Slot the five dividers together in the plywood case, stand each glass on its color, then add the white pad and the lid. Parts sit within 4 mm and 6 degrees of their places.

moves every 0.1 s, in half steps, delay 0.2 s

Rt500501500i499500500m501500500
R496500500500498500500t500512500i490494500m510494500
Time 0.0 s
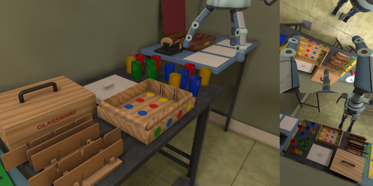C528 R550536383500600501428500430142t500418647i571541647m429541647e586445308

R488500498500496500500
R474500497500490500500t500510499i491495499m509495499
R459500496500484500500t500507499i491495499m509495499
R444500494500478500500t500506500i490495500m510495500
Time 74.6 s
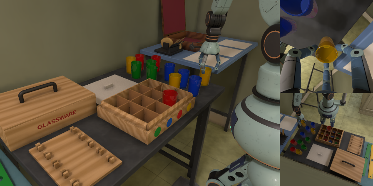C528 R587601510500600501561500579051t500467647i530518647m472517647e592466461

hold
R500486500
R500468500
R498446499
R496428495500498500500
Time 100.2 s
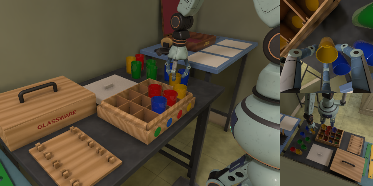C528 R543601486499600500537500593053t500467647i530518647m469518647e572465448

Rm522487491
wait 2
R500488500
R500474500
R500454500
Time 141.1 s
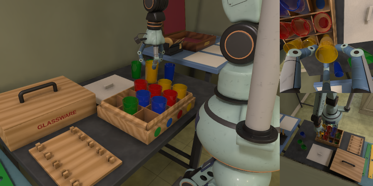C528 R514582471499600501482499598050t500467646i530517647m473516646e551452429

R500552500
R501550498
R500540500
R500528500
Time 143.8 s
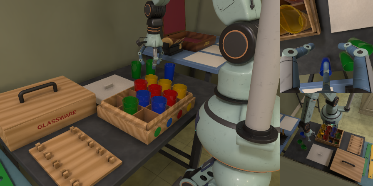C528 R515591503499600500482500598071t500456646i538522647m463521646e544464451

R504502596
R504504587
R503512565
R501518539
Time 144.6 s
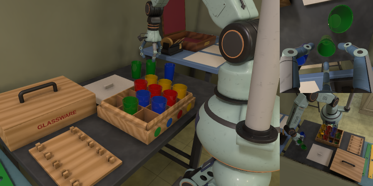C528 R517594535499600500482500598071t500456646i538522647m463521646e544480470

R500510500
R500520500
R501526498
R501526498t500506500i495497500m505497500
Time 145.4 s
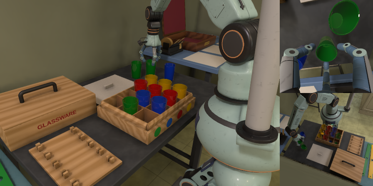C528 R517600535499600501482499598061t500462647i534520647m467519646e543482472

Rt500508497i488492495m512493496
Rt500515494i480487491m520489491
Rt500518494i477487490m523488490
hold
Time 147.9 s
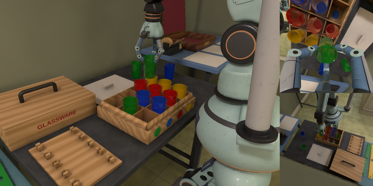C528 R511572461500600502436499577051t500467646i529517647m471516646e558448420

R491500392497478501500
R490500394498478499500
R489498391498478499500
R489498393497480501500
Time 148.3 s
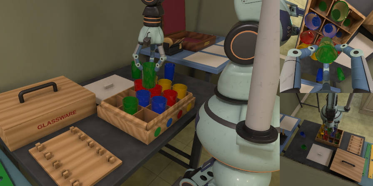C528 R509572437499600501424499565051t500467646i529517647m471516646e564446413

R492500399497480501500
R491504408497482501500
R491516433497488501500
R495528460497492501500
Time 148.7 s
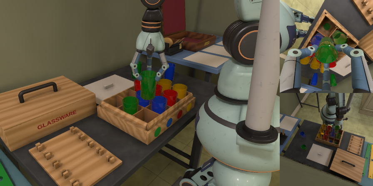C528 R507572414499600501415499552051t500467646i529517647m471516646e567446411

R496534482
R498532495498498499500
R500518500i477489490m522489491
R500506500
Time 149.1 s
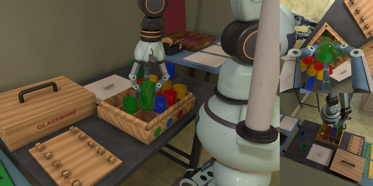C528 R506576404499600501412499547051t500467646i529517647m471516646e561447411

hold
hold
R499506497
R499516497
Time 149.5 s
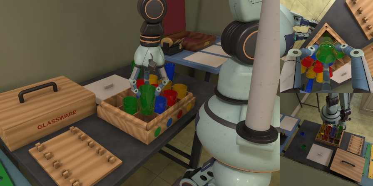C528 R506580404499600500411499546051t500468646i529517646m471517646e558447410

R501530498
R501540498499500502500
R500548500
R500552500
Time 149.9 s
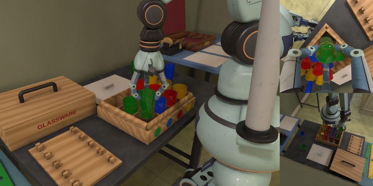C528 R506583404499600500411499546051t500468646i529517646m471517646e554448410

R500548500
R500540500
R502528501
R502516501
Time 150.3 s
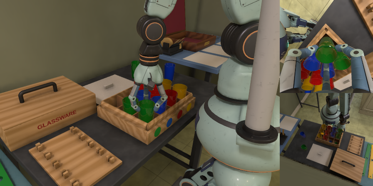C528 R506595404499600500411499546051t500468646i529517646m471517646e542452410

R500506500
hold
hold
R500502500t500508497i488494496m512494496
Rt500500501i500500501m501500500
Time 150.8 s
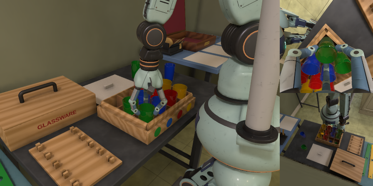C528 R506598404499600500411499546052t500467646i530518647m470517646e538454410

Rt500498500i502501500m498501500
R500500500t500496500i503502500m497502500
Rt500491499i507504499m493504500
R500496500t500491500i507504500m493505500
R500484500t500494500i505502500m495503500
R502472501m498501500
R502470505
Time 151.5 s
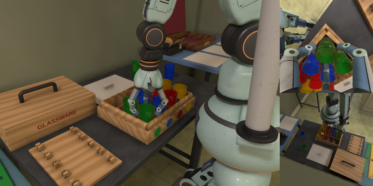C528 R506598404499600500411499546067t500459646i536521646m464521646e538454410

R503476515
R506486542
R509494571
R514498595
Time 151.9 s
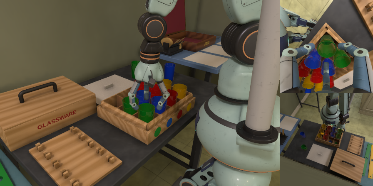C528 R506593405498600500411499546071t500457646i538522647m462522646e545451410

R519500606501500498500
R523500611
R524500609
R525500612
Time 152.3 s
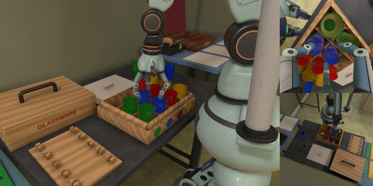C528 R509591424499600499411499546071t500457646i538522647m462522646e548451417

R525500612
R527500611
R530502611
R533502610
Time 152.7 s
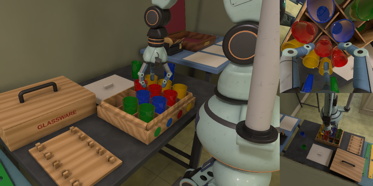C528 R514591448499600499411499546071t500457646i538522647m462522646e549452425

R533500610
R534500608
R537500607
R538500608
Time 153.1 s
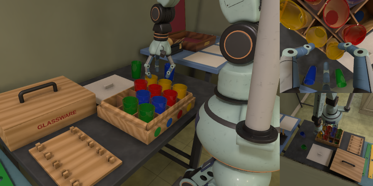C528 R521591472499600499411499546071t500457646i538522647m462522646e549455435

R540500609
R543502608
R542502606
R542502601
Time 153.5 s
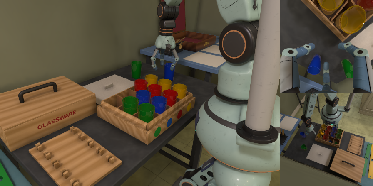C528 R530591495499600499411499546071t500457646i538522647m462522646e551459447

R541502591503500499500
R531510568
R519518540
R508514518
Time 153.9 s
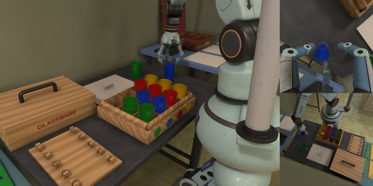C528 R539591517499600500411499546071t500457646i538522647m462522646e554465459

R502506505
hold
hold
R500510500
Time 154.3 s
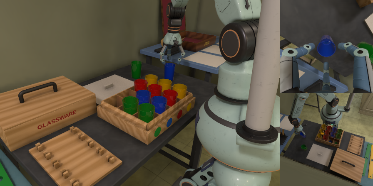C528 R541594522499600500411499546071t500457646i538522647m462522646e555468463

R500520500
R500526500
R500526500t500505500i495497500m505497500
R500522500t500511500i490494500m510494500
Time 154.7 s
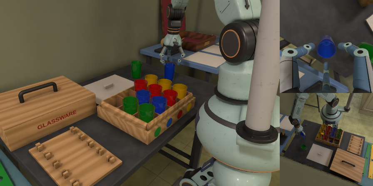C528 R542596522500600501411499546071t500457646i538522647m462522646e554469464

R500514500t500512500i490494500m510494500
R500508500t500511500i489494500m510494500
Rt500501500i499499500m501500500
Rt500506498i491495497m509495497
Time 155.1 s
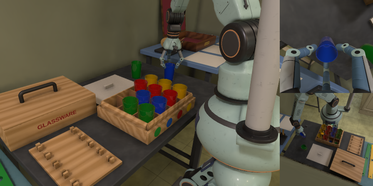C528 R542601522500600501411499546054t500465646i531518647m469517646e553472466

Rt500513495i482490493m518490493
Rt500518493i477487490m523487490
Rt500517494m522487491
hold
hold
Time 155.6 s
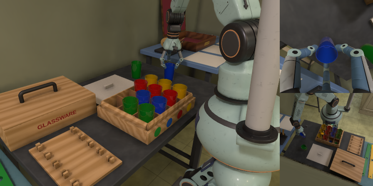C528 R541601522500600501411499546052t500467646i529517647m471517646e553472467

R498486499i479487491
R497470496
R489448483500498500500
R477428467500494500500
R466424447500490500500
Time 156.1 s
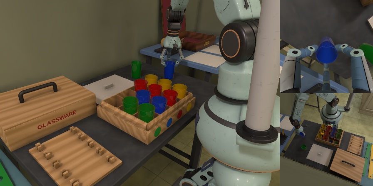C528 R541597522500600501411499546051t500467646i529517646m471517646e554470465

R459430434500488500500
R453436428500488500500
R450440424498486499500
R448454421498486499500
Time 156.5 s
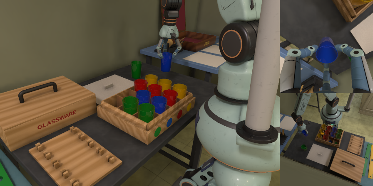C528 R535583511500600501408499540051t500467646i529517646m471517646e554460451

R444468416498486499500
R442484411499484502500
R442496411499484502500
R440500410497484501500
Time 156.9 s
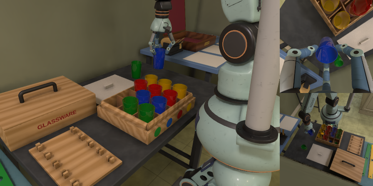C528 R522572492500600501404500529051t500467646i529517646m471517646e554453435

R439500409497484501500
R440500410499484502500
R440500410500484500500
R440500410497484501500i478488491m521486491
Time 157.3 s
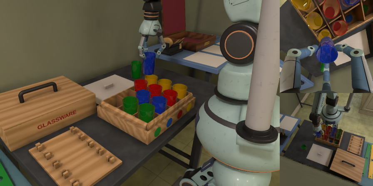C528 R510572474500600501402500519051t500467646i529517646m471517646e554451426

R441502412497484501500
R444502419499484502500
R451502427499486502500
R466516449497490501500
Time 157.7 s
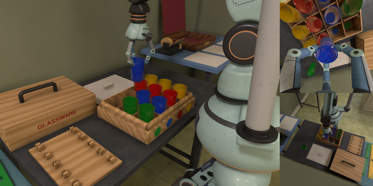C528 R497572455500600501400500507051t500467646i529517646m471517646e552450421

R480530470
R490534490
R497530498
R500518500
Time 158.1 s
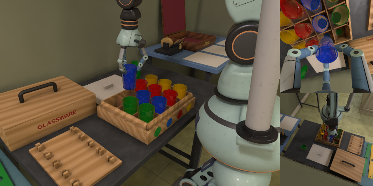C528 R489577443500600501400500500051t500467646i529517646m471517646e547451420

hold
hold
R501508498
R501518498
R501528498
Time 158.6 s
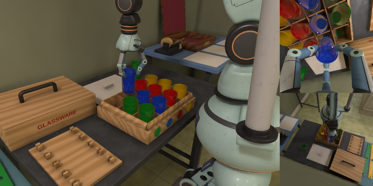C528 R489580442499600500400499500051t500467646i529517646m471517646e544453421

R500538500
R500548500
R500554500
R500550500
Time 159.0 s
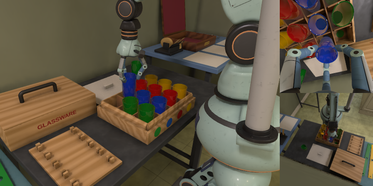C528 R489586442499600500400499500051t500467646i529517646m471517646e540455422

R500540500502500501500
R501526498
R501514498
R500506500
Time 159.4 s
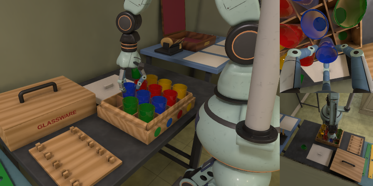C528 R489595442499600500400499500051t500467646i529517646m471517646e532460426

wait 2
Rt500508498i489493497m511493497
R500502500t500501500i499500500m501500500
Rt500498500i502501500m498501500
Rt500496500i503502500m497502500
R500500500t500491500i507504500m493504500
R500496500t500492500i507504500m493504500
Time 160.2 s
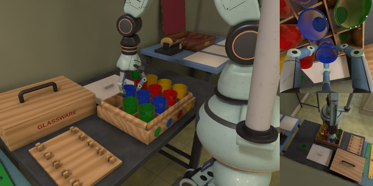C528 R489598442499600501400499500054t500465646i530518646m469518646e531460426

R500484500m495503500
R499472502m498501500
R500468504i501500500
R502474513i501500500
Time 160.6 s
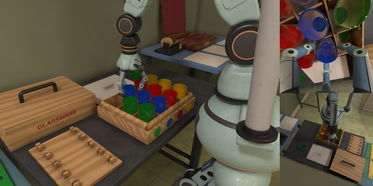C528 R489597442499600501400499500070t500457646i537522646m463522646e532460426

R502486538
R504496566
R507500591
R508500605
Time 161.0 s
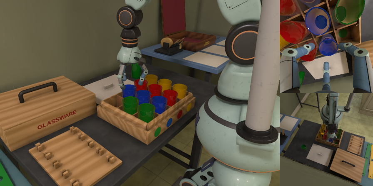C528 R490591446499600501400499500071t500456646i538522646m462522646e536457426

R509500612
R509500612
R509500612
R509500612
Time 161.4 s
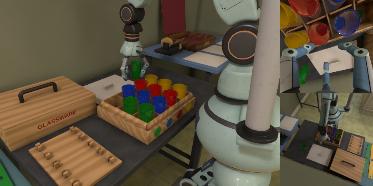C528 R491591465499600500400499500071t500456646i538522646m462522646e535461435

R509500612
R508500614
R508500614
R509500612
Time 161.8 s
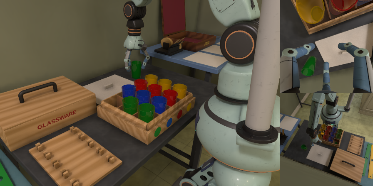C528 R493591492499600500400499500071t500456646i538522646m462522646e535467447

R509500608
R506504600
R503512573
R503518545
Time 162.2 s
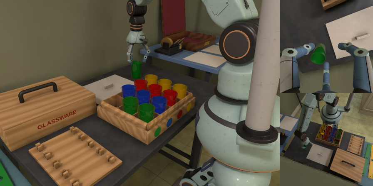C528 R495591517499600500400499500071t500456646i538522646m462522646e535475459

R502514522
hold
hold
hold
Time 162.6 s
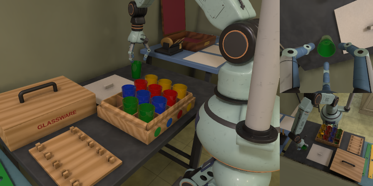C528 R496594528499600501400499500071t500456646i538522646m462522646e534482466

R500510500
R499520502
R500524500
R498524499t500506500i495497500m505497500
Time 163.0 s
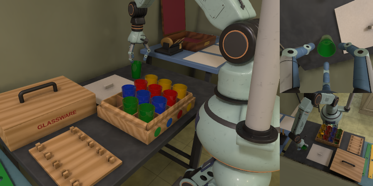C528 R496595528499600501400499500071t500456646i538522646m462522646e534483466

R500522500t500512500i490494500m510494500
R500516500t500512500i490494500m510494500
R500508500t500511500i490494500m510494500
Rt500501500i499499500m501500500
